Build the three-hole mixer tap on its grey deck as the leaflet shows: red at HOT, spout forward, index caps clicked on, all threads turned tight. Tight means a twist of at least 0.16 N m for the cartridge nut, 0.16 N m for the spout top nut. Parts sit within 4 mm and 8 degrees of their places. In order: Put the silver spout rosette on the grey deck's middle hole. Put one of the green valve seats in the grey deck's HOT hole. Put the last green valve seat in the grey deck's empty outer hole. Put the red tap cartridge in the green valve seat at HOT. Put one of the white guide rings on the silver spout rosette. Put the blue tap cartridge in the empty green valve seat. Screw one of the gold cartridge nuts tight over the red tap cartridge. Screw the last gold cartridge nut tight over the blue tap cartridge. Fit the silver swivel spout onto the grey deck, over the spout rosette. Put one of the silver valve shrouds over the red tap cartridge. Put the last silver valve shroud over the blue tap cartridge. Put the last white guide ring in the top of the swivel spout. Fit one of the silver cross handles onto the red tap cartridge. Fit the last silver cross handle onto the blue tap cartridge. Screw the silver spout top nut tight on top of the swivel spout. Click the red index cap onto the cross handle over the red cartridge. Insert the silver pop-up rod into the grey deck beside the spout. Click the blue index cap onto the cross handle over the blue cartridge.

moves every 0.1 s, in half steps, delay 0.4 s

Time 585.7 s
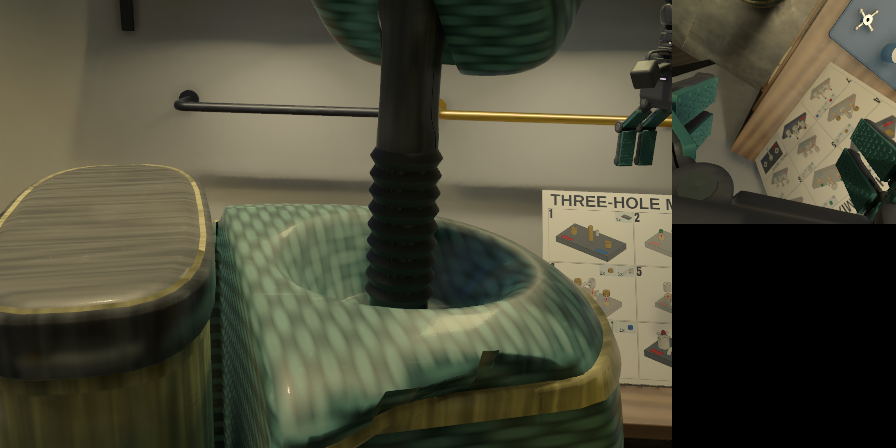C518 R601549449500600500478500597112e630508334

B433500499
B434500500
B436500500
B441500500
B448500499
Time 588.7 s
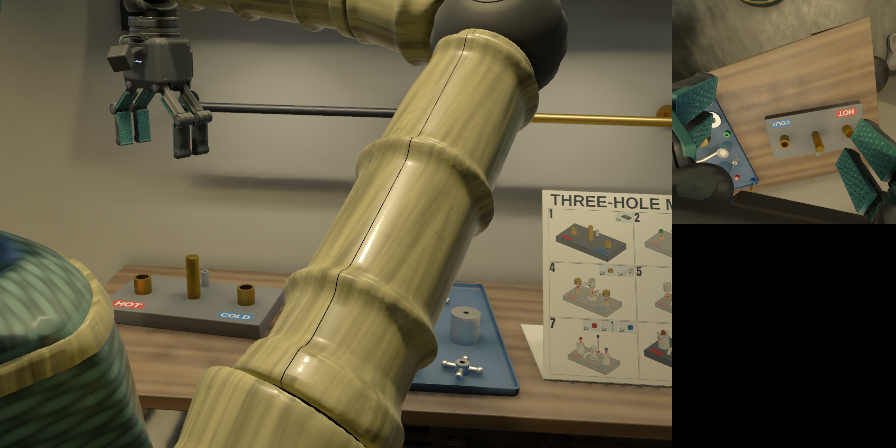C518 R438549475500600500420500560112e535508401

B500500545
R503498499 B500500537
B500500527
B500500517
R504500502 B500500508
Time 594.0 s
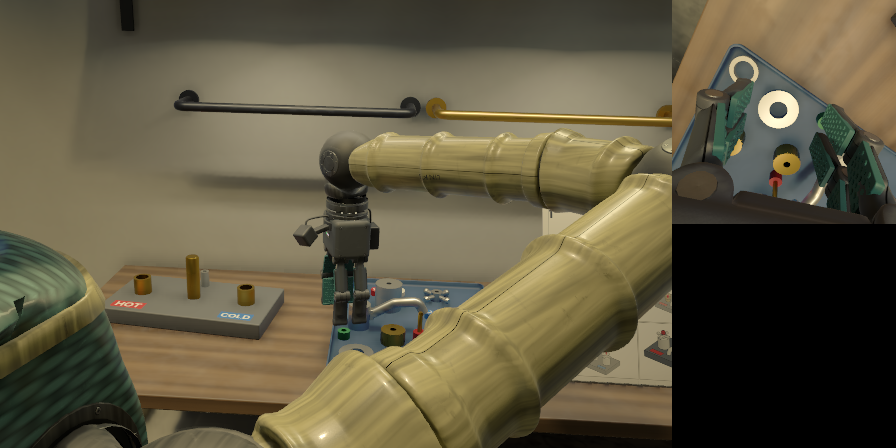C518 R509614490499600500478500598065e584542400

R498504501
hold
hold
hold
hold
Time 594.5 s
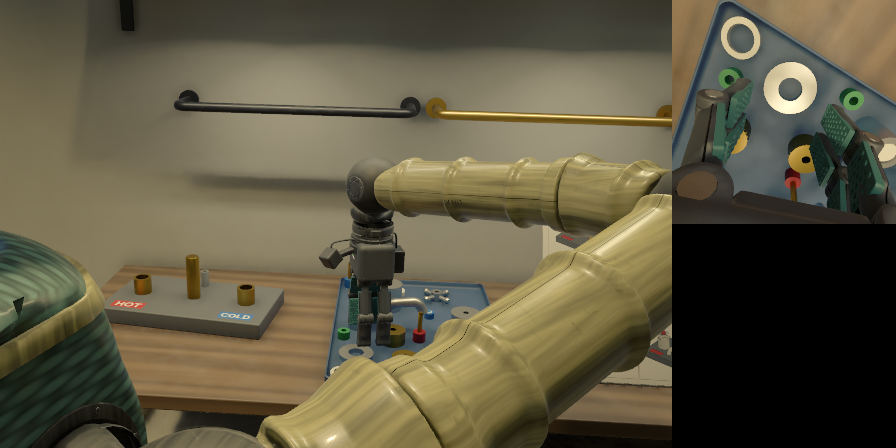C518 R517622492500600500485500599065e588546397

R496498501
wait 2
R497500499
R499500498
hold
R498506501
R496516499
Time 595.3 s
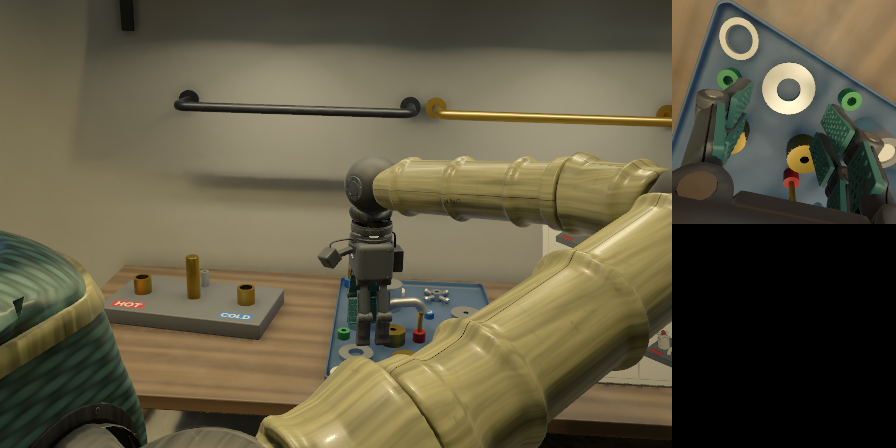C518 R516622492500600500485500599065e588546397

R496530499
R497540499
R498536501
R498522501
R498510501
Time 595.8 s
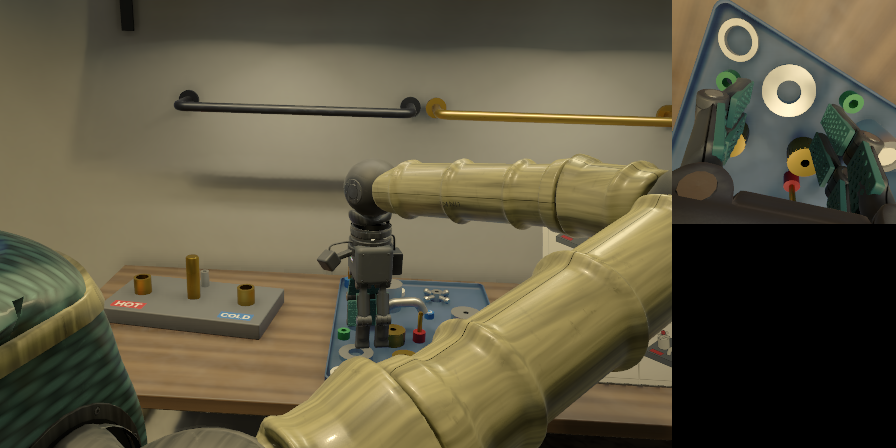C518 R516623492500600500485500599065e588547397

hold
R500500500
hold
hold
R500498500500502500460
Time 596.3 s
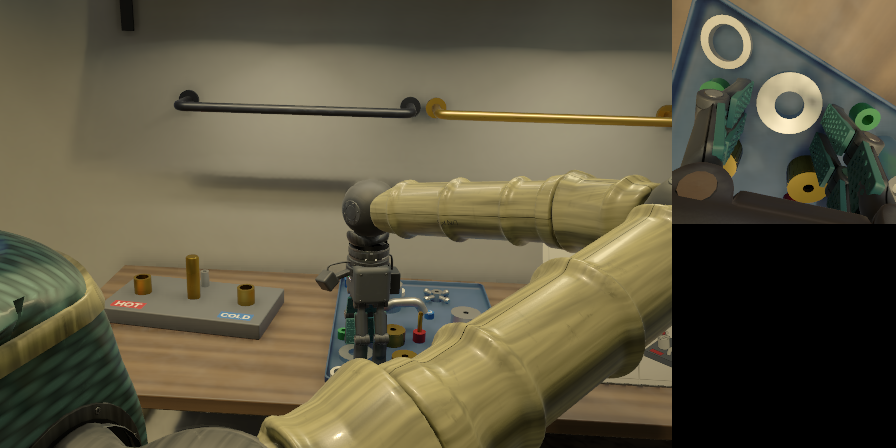C518 R515631492500600500485500599065e588550399

R500500500500502500460
R500500500500500500460
R499500498500498500490
R498494501500500500490e502504499
R496480501500502500490e498496501
R487462506500504500500e491484505
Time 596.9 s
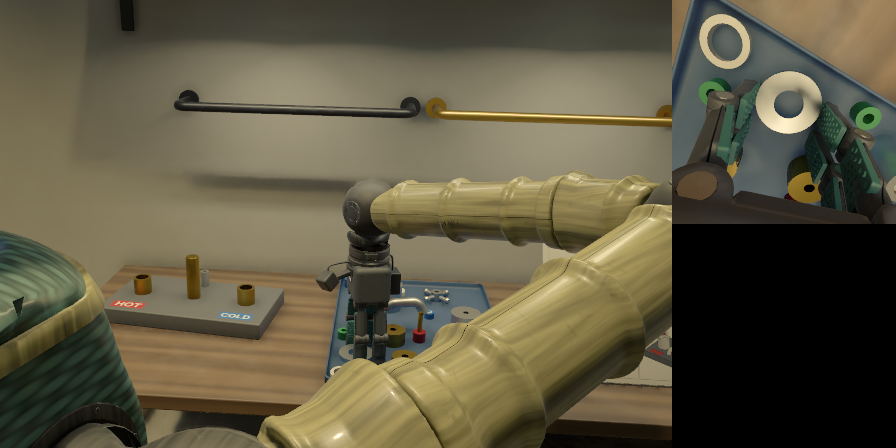C518 R516631492500600500486500599055e588550399

R469446515500510500500e480474517
R449442523499516498500e466468532
R433448533499522498500
R418456540500526500500
R409464543500530500500
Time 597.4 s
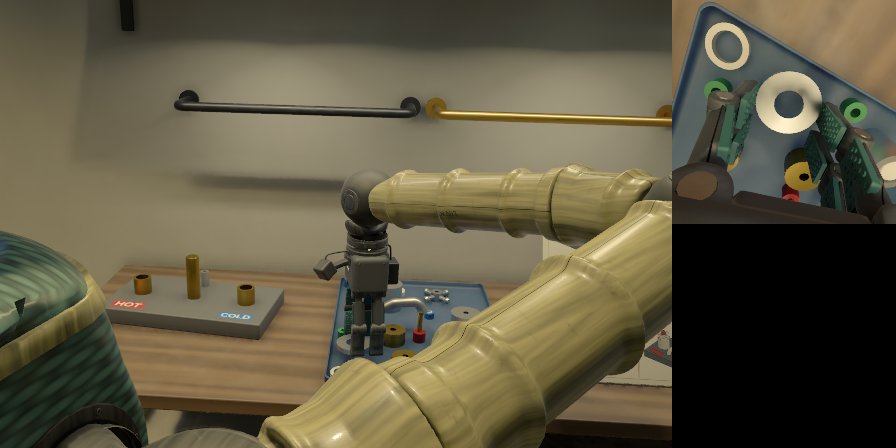C518 R514625493500600500488500599055e587549399

R403468545500532500500
R404470547501532502500
R404468547503532501500
R408470545502532499500
R403470545500530500500
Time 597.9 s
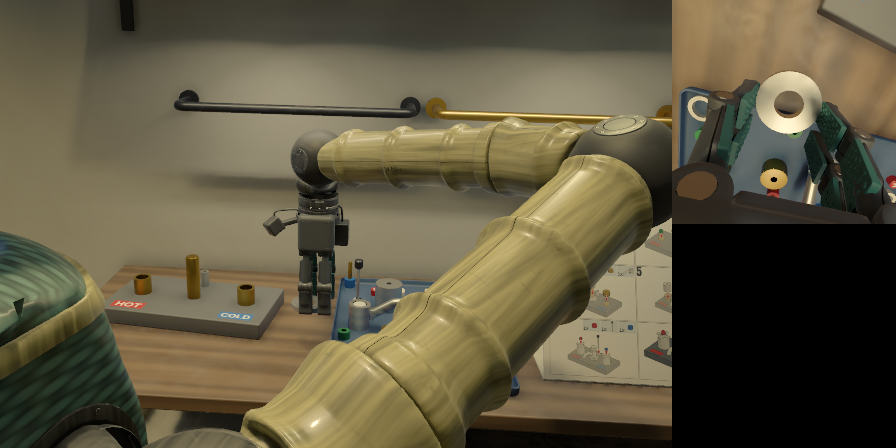C518 R493613503501600499512501599055e573540412

R401470545500530500500
R409470543503530501500
R416472540503528501500
R435476532503522501500
R454486521502516499500
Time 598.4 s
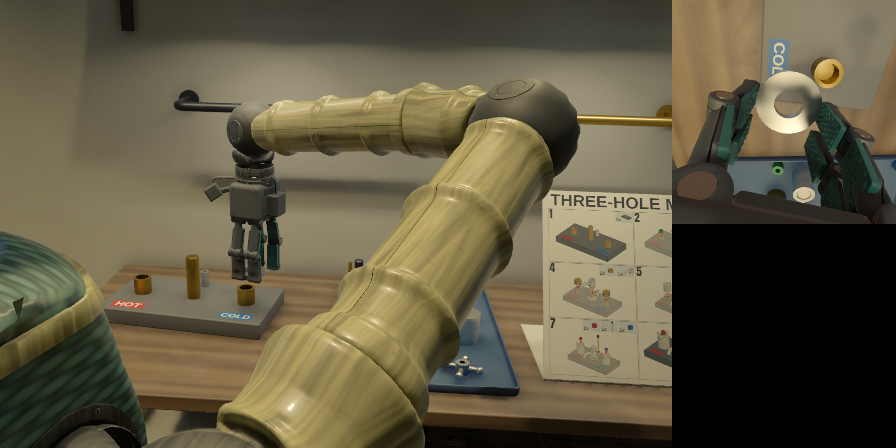C518 R467605515500600499541501591055e551533428

R476492510
R491496503
hold
hold
hold
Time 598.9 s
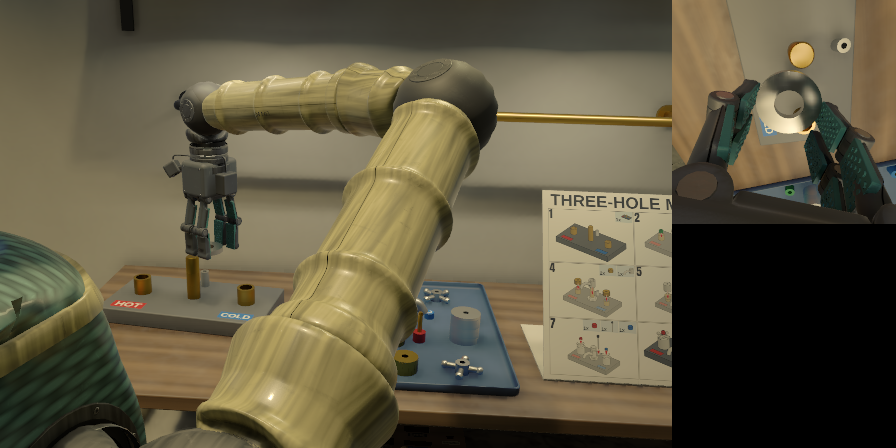C518 R449599524500600500559500581055e531529437

R500500500500502500500
R497502503
R487504511
R475510519
R464518525
R469520521
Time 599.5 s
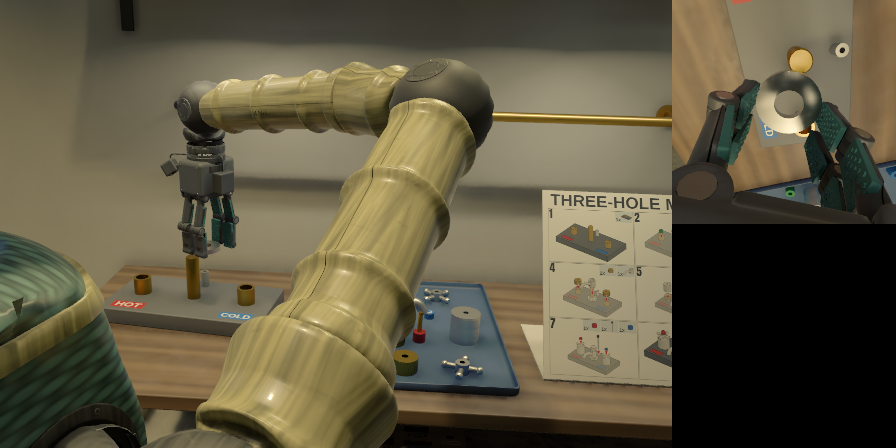C518 R448599525500600500560500580055e530529438

R484518509
R499512503
R502512499
R500508500
R497504499
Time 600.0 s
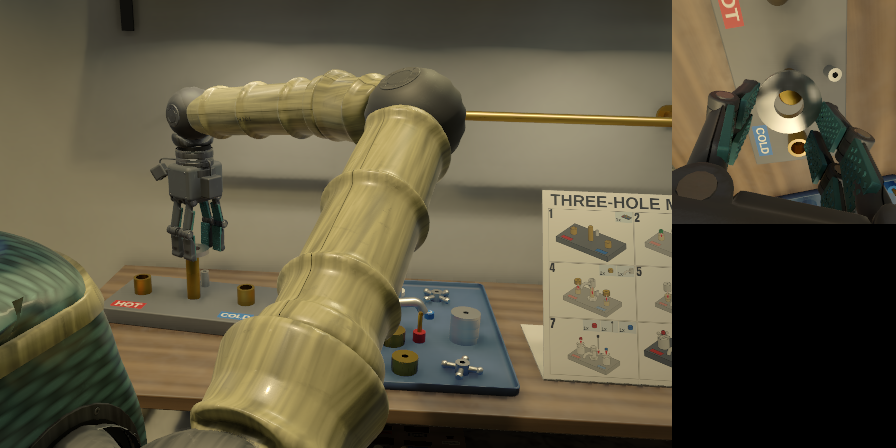C518 R442603529501600500560500580055e523532442

hold
hold
R502510499
R502526499
R500542500
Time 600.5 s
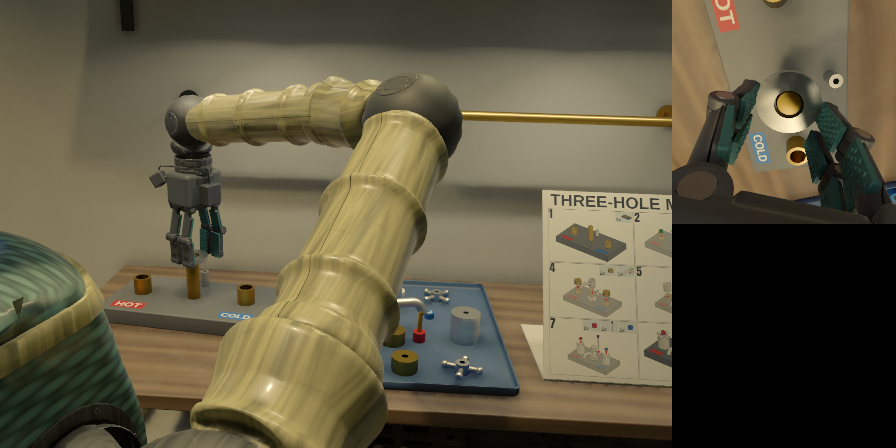C518 R442606530500600500560500580055e523534443

R500552500
R499556498
R499552498
R499538498
R499526498
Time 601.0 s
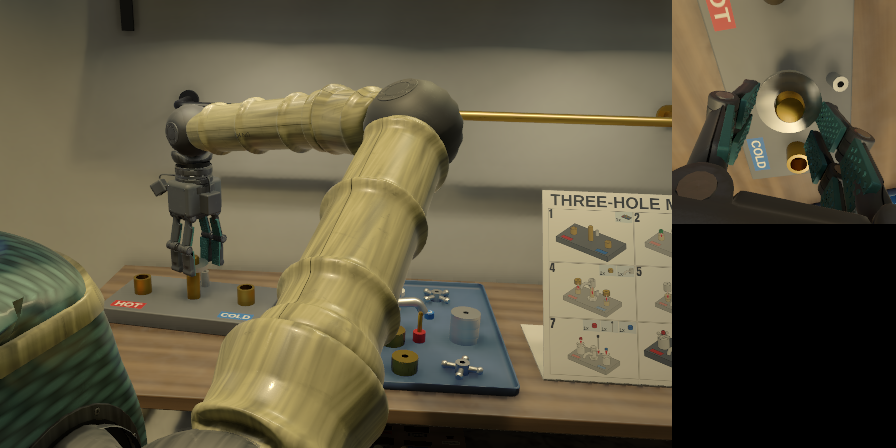C518 R442611530500600500560500580055e523536444

R500518500
R500514500
hold
hold
R499502498
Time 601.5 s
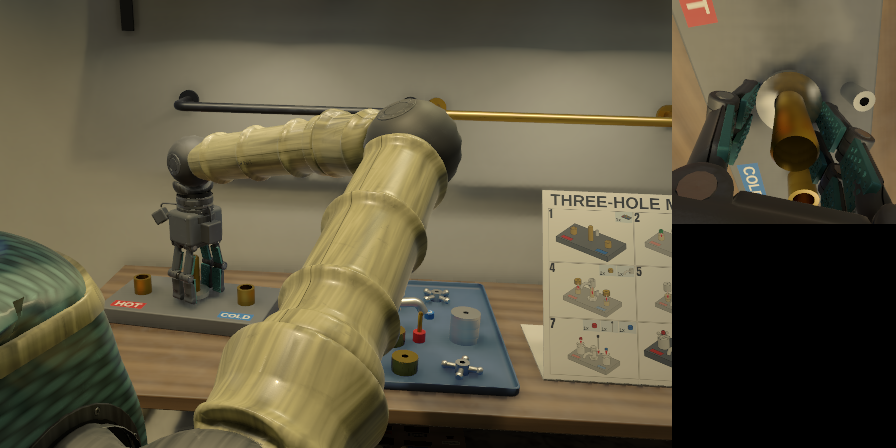C518 R442623530500600500560500580055e524541446

R499500498500500500510
R500498500500500500508
R500498500
hold
R500498500
R500486500
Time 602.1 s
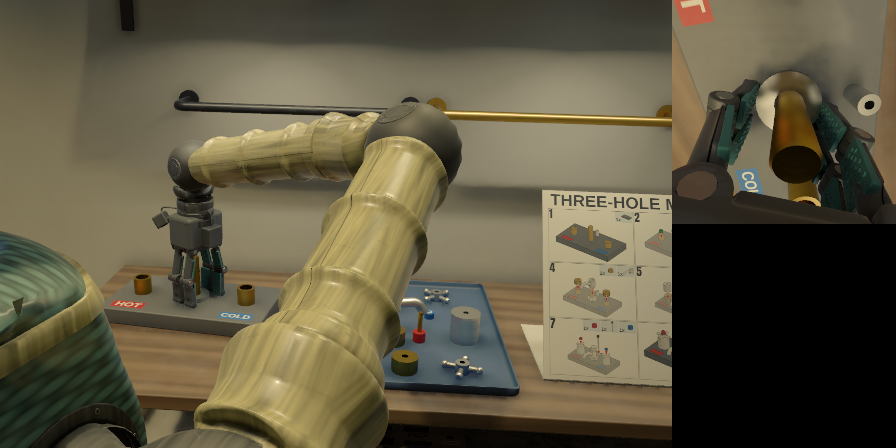C518 R442624530500600500560500580057e524542446

R500472500
R503454497
R510444492500502500497
R532450477500512500500
R556466458500522500493
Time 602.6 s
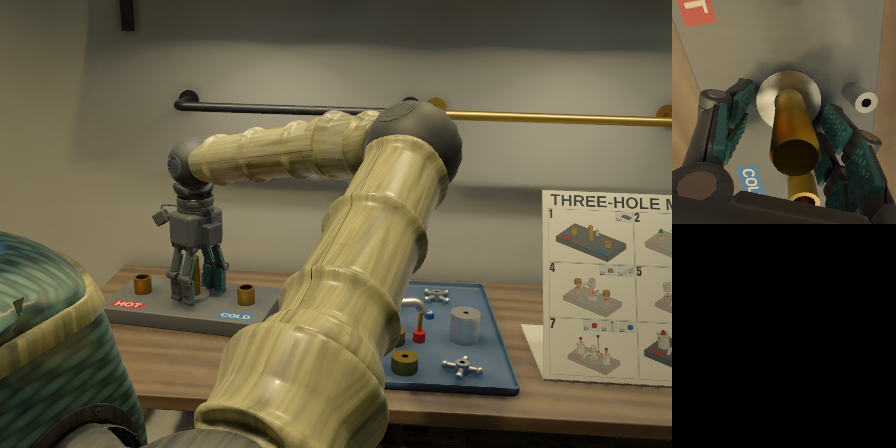C518 R442622530500600500560500580063e524542446

R575490446498528501500
R582504441498530501497
R583514439498530501500
R585514438498532501496
R587514438498532501500
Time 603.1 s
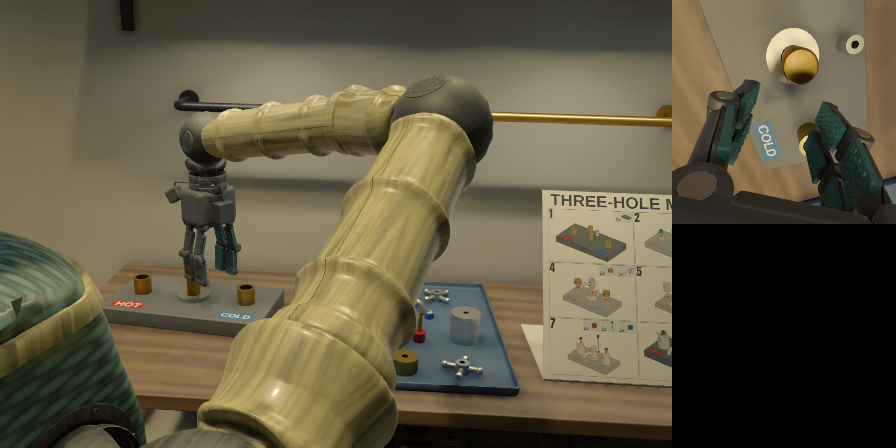C518 R451611523500600501569499573055e531534440

R589516437497532499496e579494438
R587514439499532498500
R587514439499532498496
R585514438498532501500
R585514438498532501496
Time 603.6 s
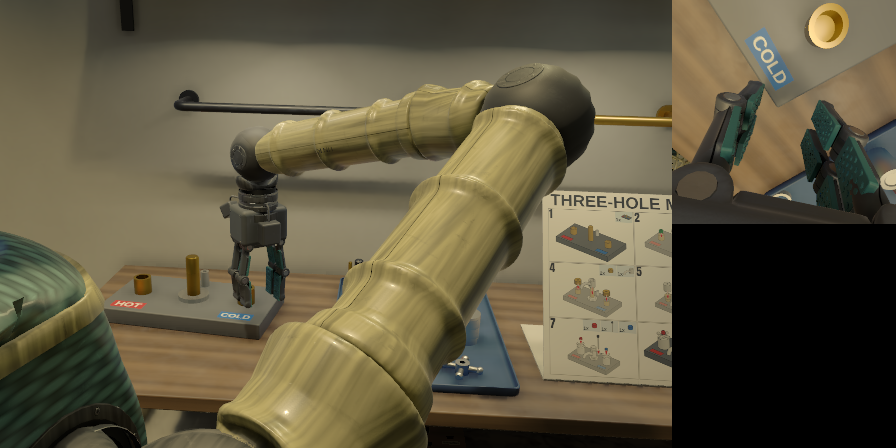C518 R474615506499600500587500550045e553529425

R587516438497532499500
R584512441499532498497
R578512444499530498500
R570510449498526501500e548512436
R547508465498518501500
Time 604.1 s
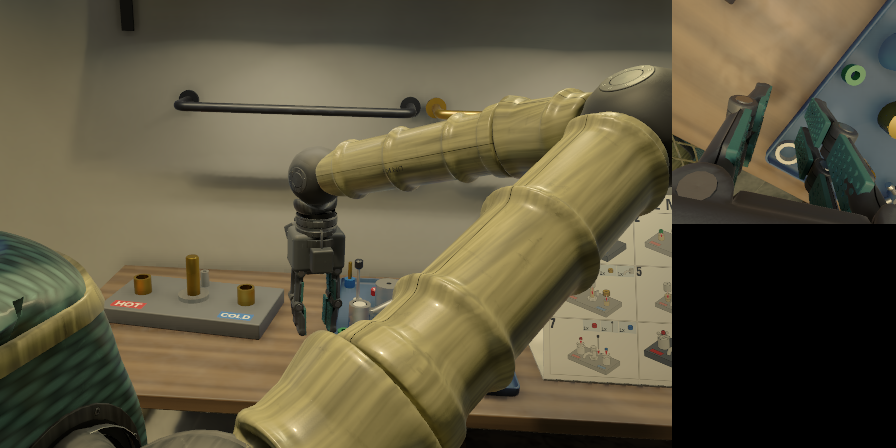C518 R497619490499600500598500521035e573528406

R529506480499510498500
R512502492499504498500
hold
hold
hold
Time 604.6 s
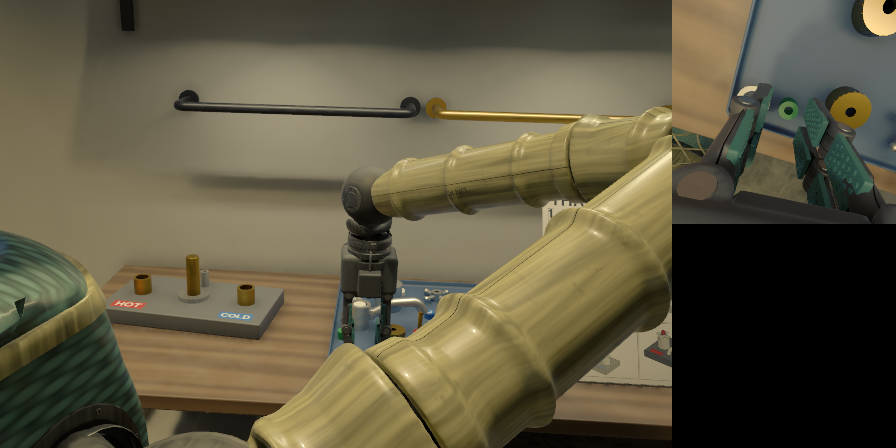C518 R515622477499600500600501498032e586529388

hold
R498508501
R498518501
R499526503
R499528503
R498520501
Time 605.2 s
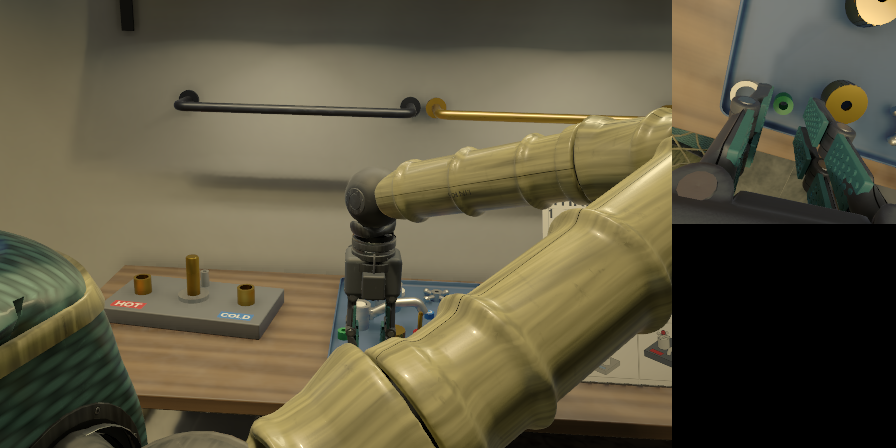C518 R516622476500600500600500497032e587529386

R497510499
R499504498
hold
hold
R500498500
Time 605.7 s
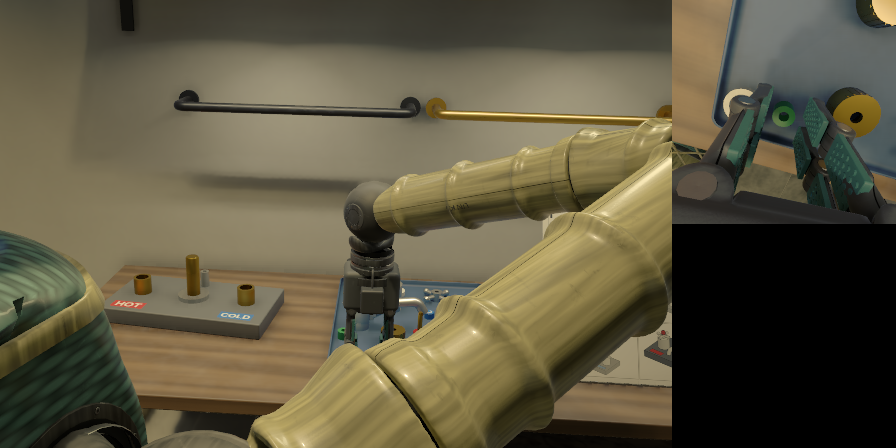C518 R516628477500600500600500497032e587531388

hold
hold
R500500500500500500468
hold
hold
hold
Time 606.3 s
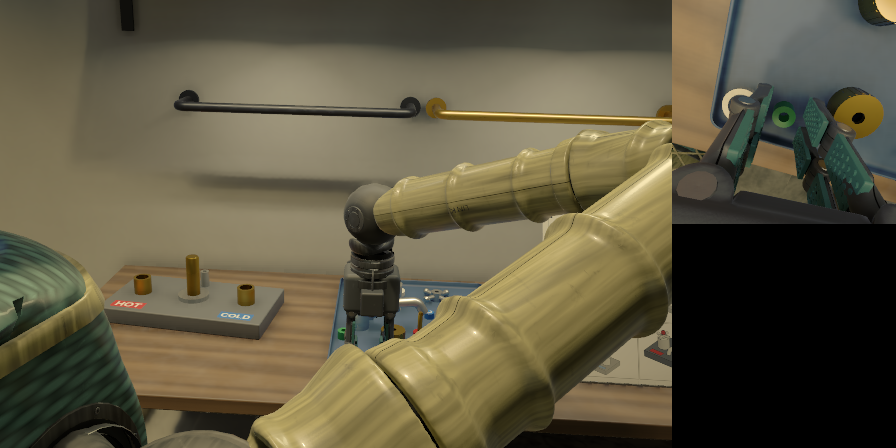C518 R516628476500600500600500497032e587531388

R498492501
R496480501
R485466507
R465454516
R444452527
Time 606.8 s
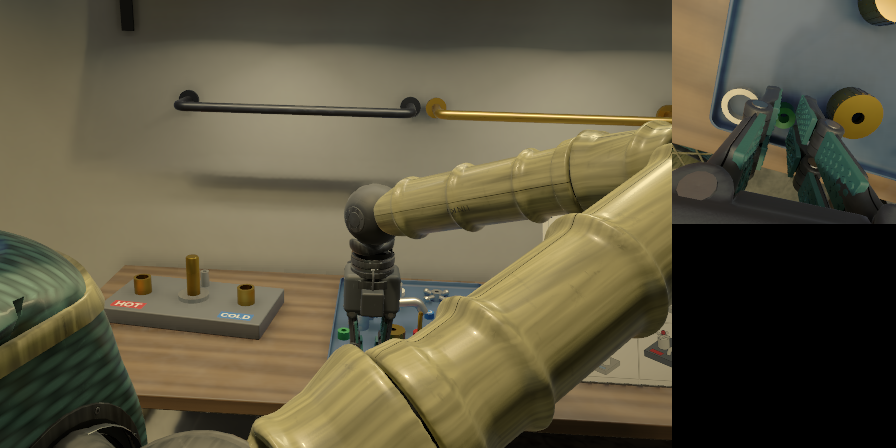C518 R516628476500600500600500497017e587531388

R424462538
R411476544e442484568
R404488547
R403490549
R403490549
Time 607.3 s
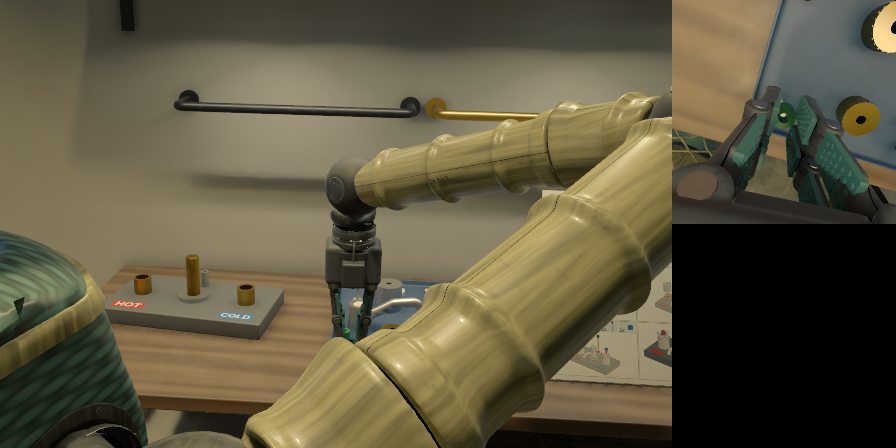C518 R507618481500600500600500497017e582526392

R402492547
R400492548
R403492549
R400492548
R402492547
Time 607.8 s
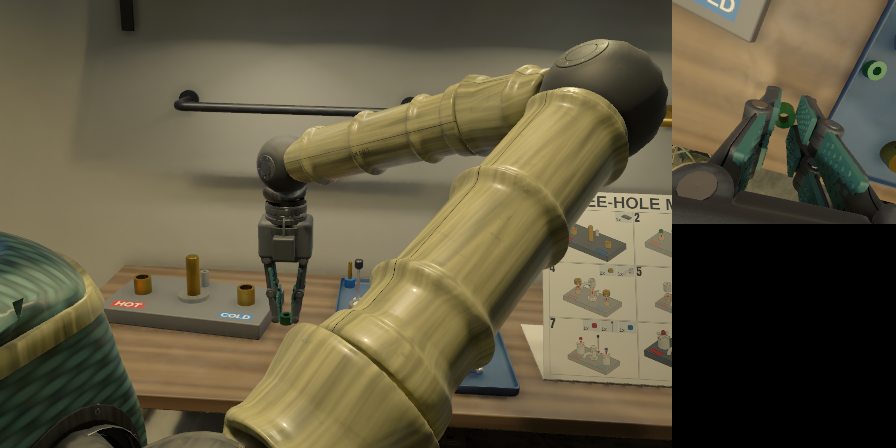C518 R481615494500600499600500497017e564522411

R403490549
R403492549
R404492547
R404492547
R403492549
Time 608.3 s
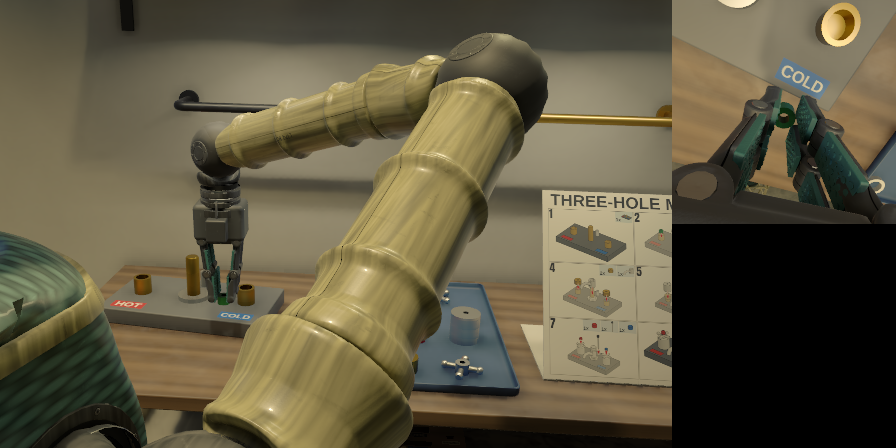C518 R454612507500600499600500497017e541522428

R406492548
R413492544
R431494533
R455496523
R477496512
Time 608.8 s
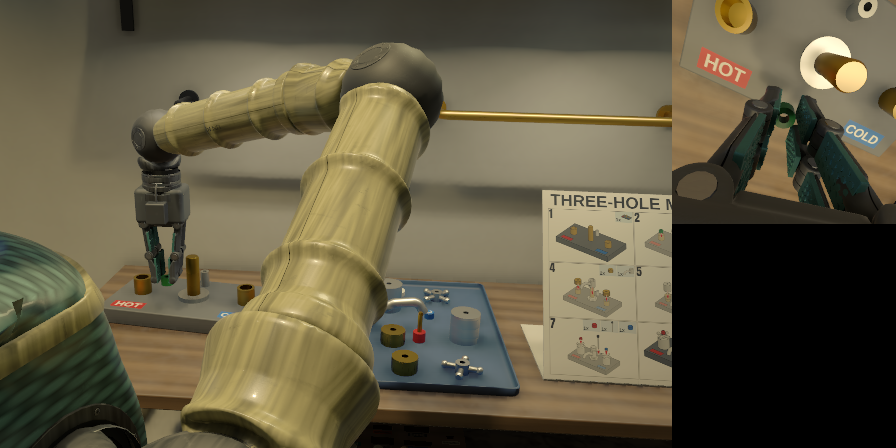C518 R428610521500600499600500497017e516525441

R491498503
hold
R500500500
hold
R502500499
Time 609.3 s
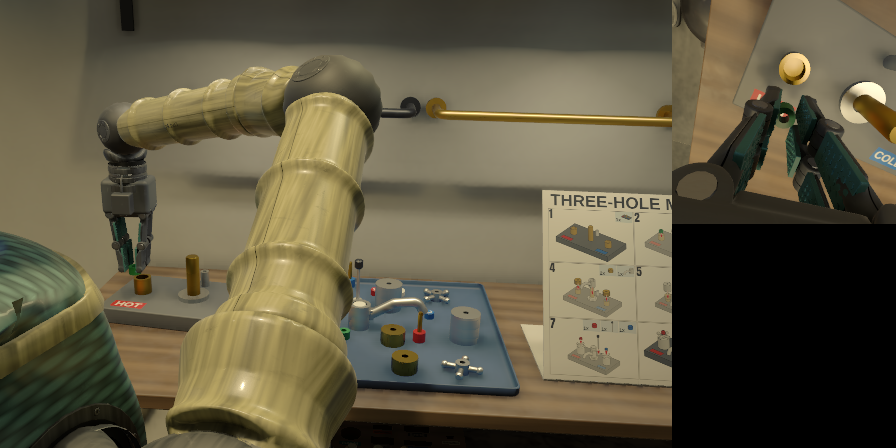C518 R414609527500600500600500497017e500529447

hold
R504500499
R504500499
hold
hold
hold
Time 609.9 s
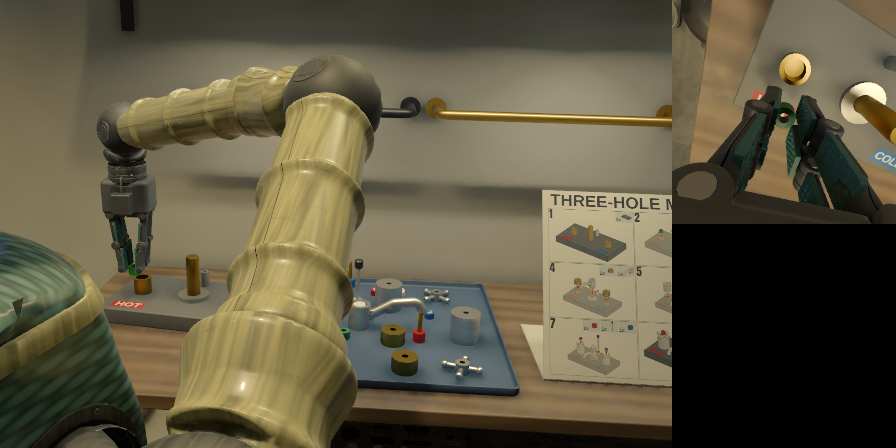C518 R414609527500600500600500497017e500529447

R501502508
R501504521
R501510535
R499514542
R499516534
R501516521
